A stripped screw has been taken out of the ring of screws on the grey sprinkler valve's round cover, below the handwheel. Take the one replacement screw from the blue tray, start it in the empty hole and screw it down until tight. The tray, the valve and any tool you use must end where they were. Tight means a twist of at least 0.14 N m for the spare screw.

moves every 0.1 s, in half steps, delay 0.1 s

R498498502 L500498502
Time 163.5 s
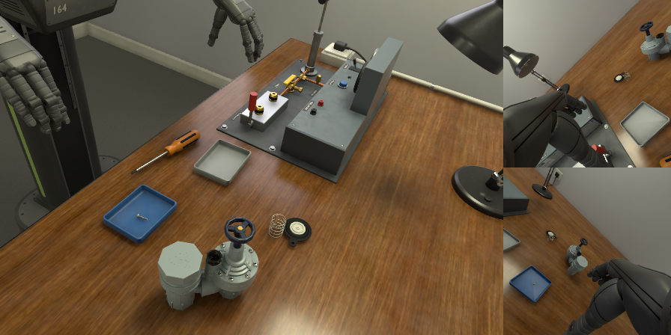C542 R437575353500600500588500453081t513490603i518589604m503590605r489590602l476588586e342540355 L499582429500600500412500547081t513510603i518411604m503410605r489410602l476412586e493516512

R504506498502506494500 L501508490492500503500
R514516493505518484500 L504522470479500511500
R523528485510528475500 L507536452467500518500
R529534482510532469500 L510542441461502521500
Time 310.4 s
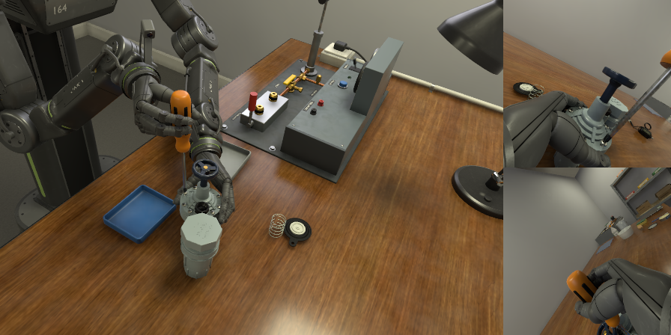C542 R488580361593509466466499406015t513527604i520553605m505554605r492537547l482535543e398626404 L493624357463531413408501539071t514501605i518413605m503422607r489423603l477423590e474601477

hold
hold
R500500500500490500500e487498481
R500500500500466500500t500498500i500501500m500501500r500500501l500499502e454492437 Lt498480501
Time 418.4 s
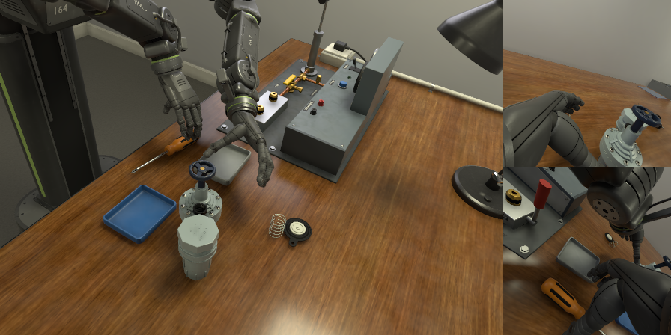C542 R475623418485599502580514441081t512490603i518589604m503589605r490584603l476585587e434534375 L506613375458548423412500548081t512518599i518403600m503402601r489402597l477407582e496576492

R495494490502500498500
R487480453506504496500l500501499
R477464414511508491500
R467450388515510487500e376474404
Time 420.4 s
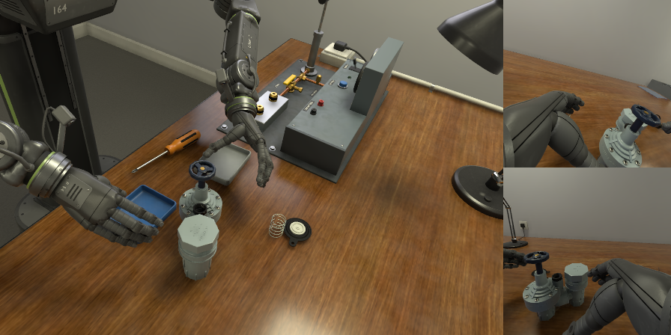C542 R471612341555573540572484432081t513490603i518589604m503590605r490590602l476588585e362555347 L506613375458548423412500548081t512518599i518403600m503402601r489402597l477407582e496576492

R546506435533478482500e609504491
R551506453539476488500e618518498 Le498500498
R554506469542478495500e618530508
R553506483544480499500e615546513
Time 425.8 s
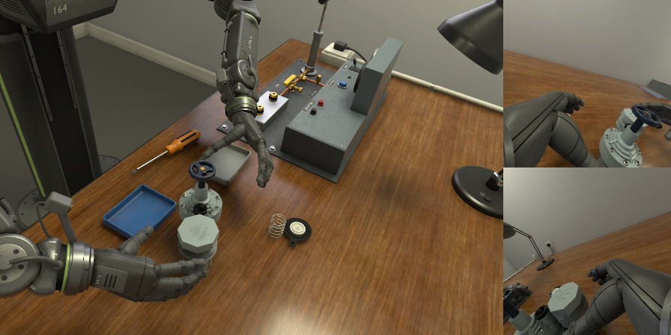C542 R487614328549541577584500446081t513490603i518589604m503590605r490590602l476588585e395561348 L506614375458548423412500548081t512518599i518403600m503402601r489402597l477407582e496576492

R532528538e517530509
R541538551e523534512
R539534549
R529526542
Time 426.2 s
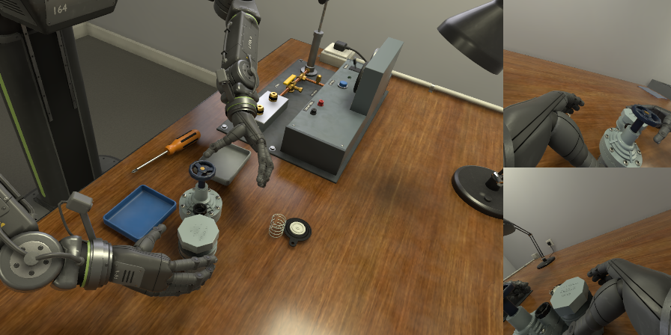C542 R491619333549541577584500446081t513490603i518589604m503590605r490590602l476588585e397564349 L506614375458548423412500548081t512518599i518403600m503402601r489402597l477407582e496576492

R522518535
R512510525
hold
hold
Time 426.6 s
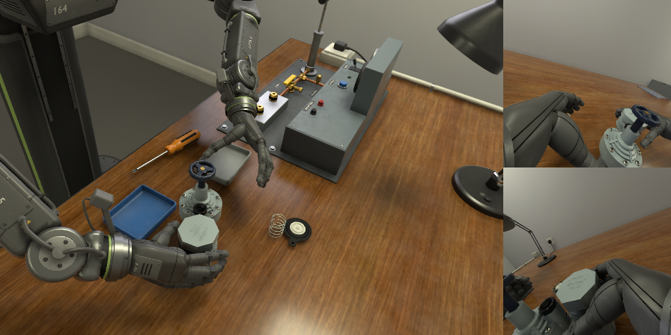C542 R495622338549541577584500446081t513490603i518589604m503590605r490590602l476588585e399567350 L506614375458548423412500548081t512518599i518403600m503402601r489402597l477407582e496576492

hold
Rt500507501i500493501m500497500r500497500l500498502
Rt500509501i500491501m500495500r500494500l500497502
Rm500495500
Rt500506500i500494500m500495500r500495500
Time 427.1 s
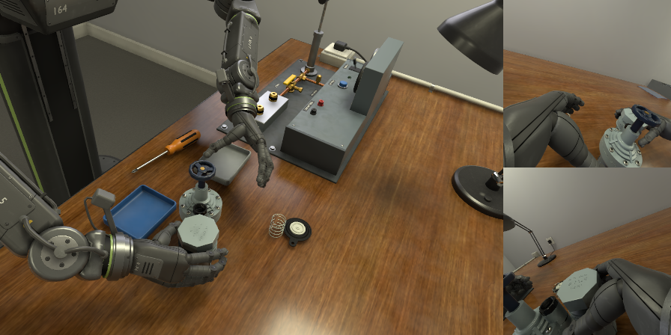C542 R495622339549541577584500446078t513495604i518583605m503587605r490587602l476587586e399567350 L506614375458548423412500548081t512518599i518403600m503402601r489402597l477407582e496576492

Rt500505500i500494500m500495500r500494500
Rt500506500i500494500m500495500r500494500
Rt500506500i500494500m500495500r500494500l500503499
Rt500507500i500494500m500495500r500494500
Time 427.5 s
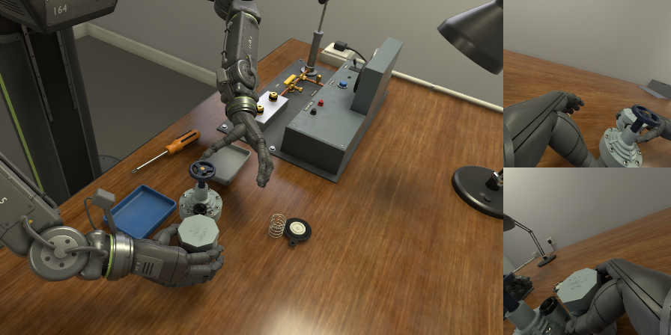C542 R495622339549541577584500446064t513502604i518576605m503581605r490580602l476585587e399567350 L506614375458548423412500548081t512518599i518403600m503402601r489402597l477407582e496576492

Rt500506500i500499500m500495500r500494500
Rt500501500m500495500r500494500
Rm500495500r500495500
Rm500495500r500495500
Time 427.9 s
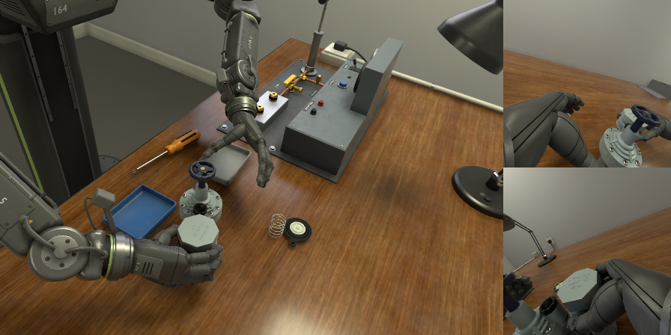C542 R495622339549541577584500446057t513506604i518575605m503575605r490573602l477586587e399567350 L506614375458548423412500548081t512518599i518403600m503402601r489402597l477407582e496576492

Rt500509500i500495500m500499500r500498500l500499501
Rt501524498i500487500m500496500
Rt503537492i499481499m500492499l500498501
Rt503539490i499479498m500490499
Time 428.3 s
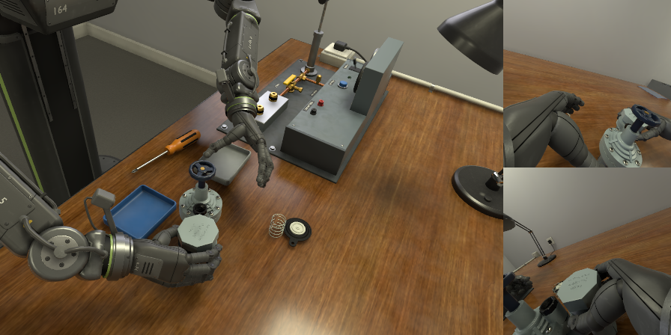C542 R495622339549541577584500446054t513508605i518574605m503574605r490569602l477585587e399567350 L506614375458548423412500548081t512518599i518403600m503402601r489402597l477407582e496576492

Ri499477497m500488498r500499500
Rr500498500l500501500
hold
Rr500495500
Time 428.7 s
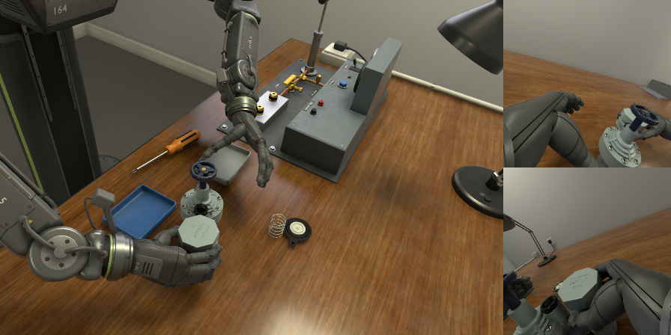C542 R495622339549541577584500446053t513509605i518574605m503575605r490569602l477585587e399567350 L506614375458548423412500548081t512518599i518403600m503402601r489402597l477407582e496576492

Rt503537489l500498501
hold
Rr500495500l500498501
R498496502500504500500l500498501
R498494500500512500500
R496492496500522500500l500498501
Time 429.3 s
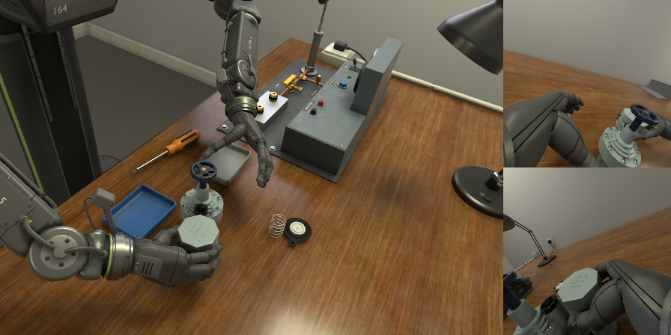C542 R495622339550541576584500445053t513509605i518574605m503574605r489568602l477581589e399567350 L506614375458548423412500548081t512518599i518403600m503402601r489402597l477407582e496576492

R493492492500532498500
R491494491500540498500
R489494489500546498500r501496499l500498501
R491496491500546500500
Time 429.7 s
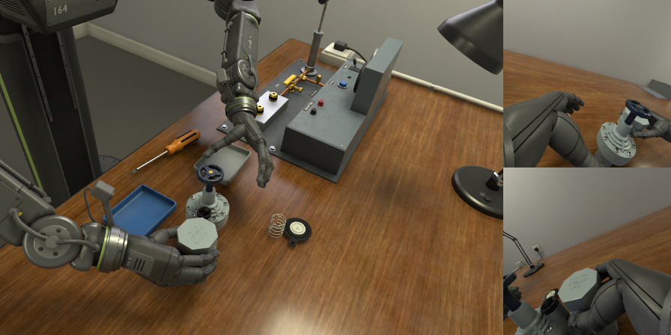C542 R495622337563540566573499431053t512509605i517574605m503574605r489568602l477579590e392567348 L506614375458548423412500548081t512518599i518403600m503402601r489402597l477407582e496576492

R490496495500540500500
R494496500500534500500l500498501
R496496502500532500500
R494494496500534500500
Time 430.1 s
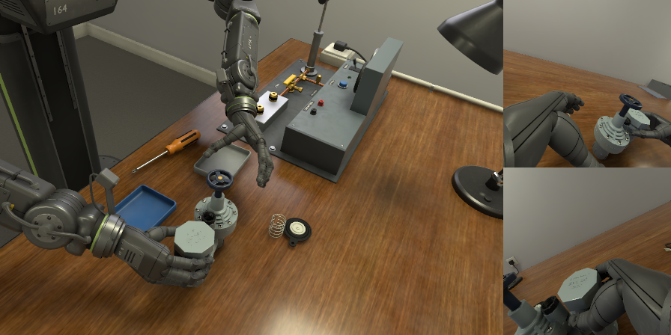C542 R494622335576541551556500417053t512509605i517574605m503574605r490568602l477577591e382575348 L506614375458548423412500548081t512518599i518403600m503402601r489402597l477407582e496576492

R489494487500538500500l500498501
R483494479500544498500
R483496477500548498500
R485496479500552498500
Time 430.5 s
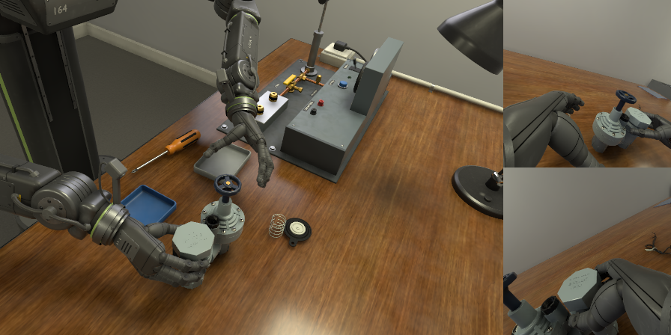C542 R494621334584541535539500408053t512509605i517574605m503574605r490568602l477575592e376596358 L506614375458548423412500548081t512518599i518403600m503402601r489402597l477407582e496576492

R489496481500554498500
R491494483500554498500e540582589
R493494486498554498500e551568585
R495494488498552498500
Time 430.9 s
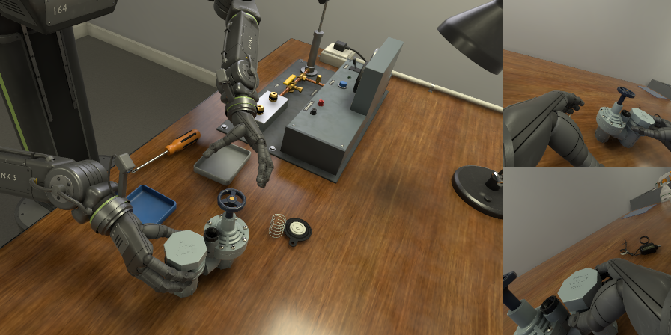C542 R492622329590542510511500401053t512509605i517574605m503574605r490568602l477575592e378612372 L506614375458548423412500548081t512518599i518403600m503402601r489402597l477407582e496576492

R497494490498552498500
R499494492498550496500
R501494492498548496500
R502496494498542498500
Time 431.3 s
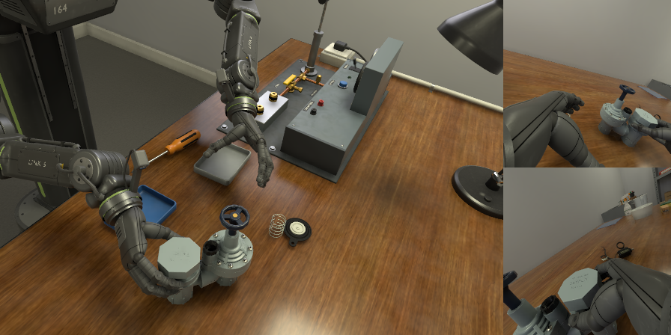C542 R490622326590542485483500401053t513509605i517573605m503574605r490568602l477575592e386620384 L506614375458548423412500548081t512518599i518403600m503402601r489402597l477407582e496576492

R504496496500534498500
R504496498500522498500
hold
hold
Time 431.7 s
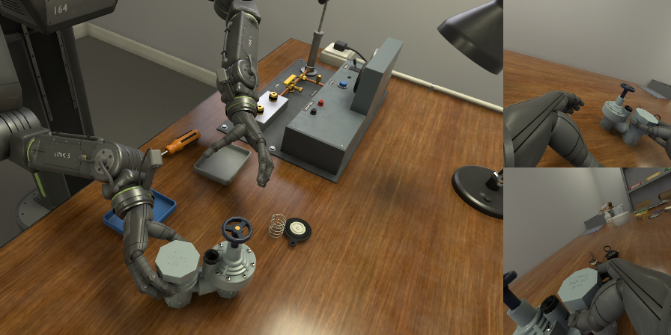C542 R490622325586541469466500406053t513509605i518573605m503574605r490568602l477575592e394623392 L506614375458548423412500548081t512518599i518403600m503402601r489402597l477407582e496576492

R502496502498502500500
hold
hold
R500498502
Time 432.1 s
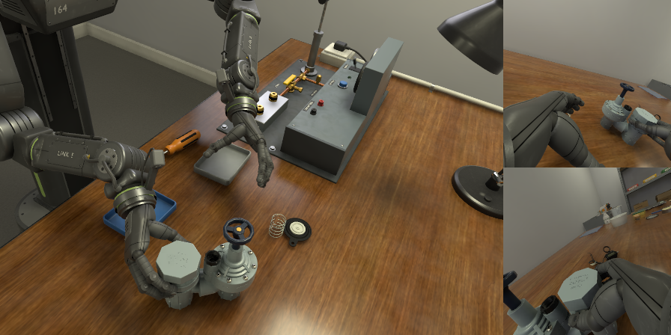C542 R491622325585541468465500406053t513509605i518573605m503574605r490568602l477575592e396623393 L506614375458548423412500548081t512518599i518403600m503402601r489402597l477407582e496576492

Rt501524496i500486499m501493499r500497500l500499500
Rt500504500i500498500m500499500r500499500l500499500
Rt500499500i500501500m500501500r500501500l500501500
Rt500499500i500501500m500501500r500502500
Rt500499500i500502500m500502500r500503500l500503499
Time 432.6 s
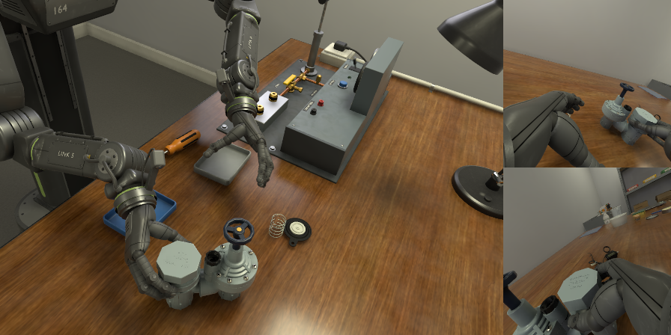C542 R491622325585541468465500406056t513507605i518575605m503575605r490568602l477574592e396623393 L506614375458548423412500548081t512518599i518403600m503402601r489402597l477407582e496576492

Rt500498500i500502500m500503500r500503500l500503499
Rt500492499i500507500m500507500r500508500l500507497
Rt500487499i500511500m500512500r500512500l500510496
Rt500490500i500509500m500509500r500511500
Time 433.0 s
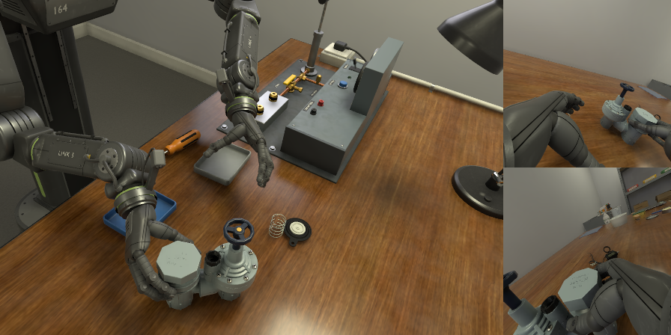C542 R491622325585541468465500406066t513502604i518580605m503580605r489574602l477580590e396623393 L506614375458548423412500548081t512518599i518403600m503402601r489402597l477407582e496576492

Ri500503500m500504500r500507500l500504498
R494496504i500497500m500498500r500503500
R486490507t500501500m500496500l500498501e486502495
R475486512e478504497
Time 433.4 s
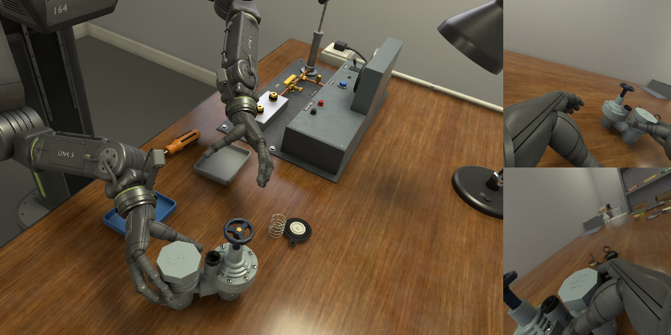C542 R490622325585541468465500406079t513494605i518584605m503586605r489583602l477585587e396623393 L506614375458548423412500548081t512518599i518403600m503402601r489402597l477407582e496576492

R465480516
R455474519
R444466522
R434456524
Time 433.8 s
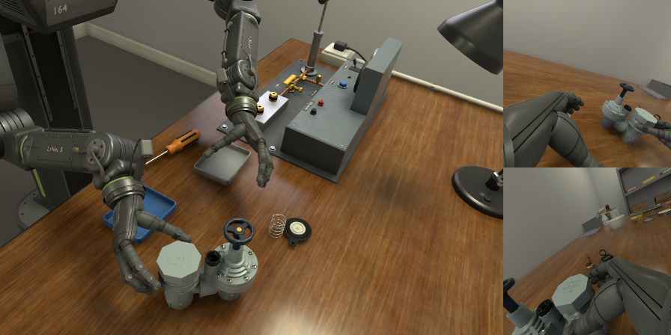C542 R485619327585541468465500406077t513495604i518584605m503583605r489584602l477584588e391624393 L506614375458548423412500548081t512518599i518403600m503402601r489402597l477407582e496576492

R426446521e442504494
R421434517
R419422511
R427424507
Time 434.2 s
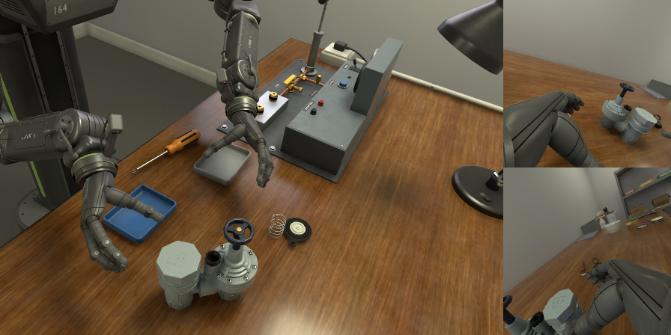C542 R473610330585541467464500407077t513495604i518584605m503583605r489584602l477584588e382625393 L506614375458548423412500548081t512518599i518403600m503402601r489402597l477407582e496576492

R452446503
R476470502
hold
hold
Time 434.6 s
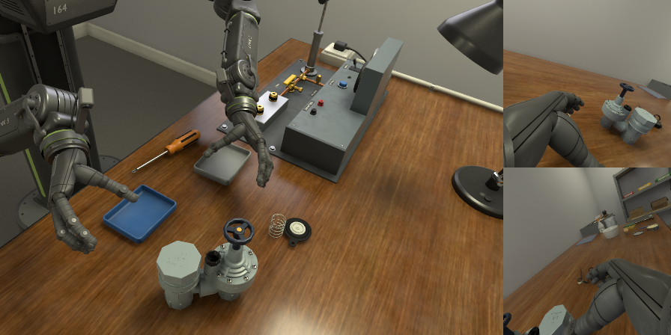C542 R465602330585541468465500406077t513495604i518584605m503583605r489584602l477584588e376624391 L506614375458548423412500548081t512518599i518403600m503402601r489402597l477407582e496576492

hold
hold
hold
hold
